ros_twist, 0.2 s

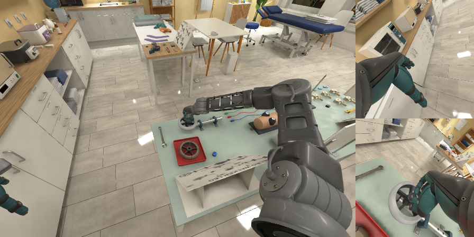R 454 -630 96, -1 1 -100, 85 -53 -1, 1, tips 18 34 106, 20 58 108, 7 43 65, -10 41 58. L 600 60 390, 0 0 -100, -100 0 0, 96, tips 15 12 123, 21 -106 124, 4 -106 125, -13 -107 122. Head -60 47. Camera 200 -69 767, 35 -59 -73, -86 -51 0

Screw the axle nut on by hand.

right_twist: {linear: {x: 0.000, y: 0.000, z: 0.000}, angular: {x: -0.04, y: 0.00, z: -1.72}}
right_gripper: {position: 0.000}
right_thumb: {thumb_x: 0.000, thumb_y: 0.000, thumb_z: 0.000}
right_index: {index_x: 0.000, index_y: 0.000, index_z: 0.000}
right_middle: {middle_x: 0.000, middle_y: 0.003, middle_z: -0.005}
right_ring: {ring_x: 0.000, ring_y: 0.003, ring_z: -0.006}
left_twist: {linear: {x: 0.000, y: 0.000, z: 0.000}, angular: {x: 0.00, y: 0.00, z: 0.00}}
left_gripper: {position: 0.096}
left_thumb: {thumb_x: 0.000, thumb_y: 0.000, thumb_z: 0.000}
left_index: {index_x: 0.000, index_y: 0.000, index_z: 0.000}
left_middle: {middle_x: 0.000, middle_y: 0.000, middle_z: 0.000}
left_ring: {ring_x: 0.000, ring_y: 0.000, ring_z: 0.000}
head: {pan: 0.00, tilt: 0.00}
